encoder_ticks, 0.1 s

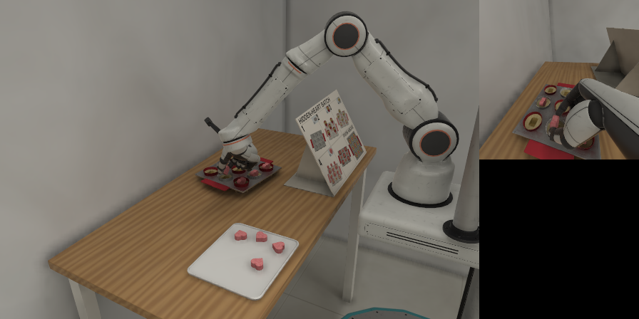R joints -20 36 104 -84 65 161, 705 27 944, 57 -9 -82, -15 -99 0, 17, tips 21 37 177, 22 90 178, 10 62 97, -14 58 87, -31 57 78. Torso joints 581. Base. Camera -13 1084 1558, 48 -77 -42, -86 -51 -4
1819,2455,3232,1097,2784,3880,17,21,37,177,22,90,178,10,62,97,-14,58,87,-31,57,78,581,0,0,2048

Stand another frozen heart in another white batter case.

1821,2461,3231,1095,2781,3887,3,22,42,176,22,86,177,10,62,97,-14,58,86,-30,57,79,581,0,0,2048
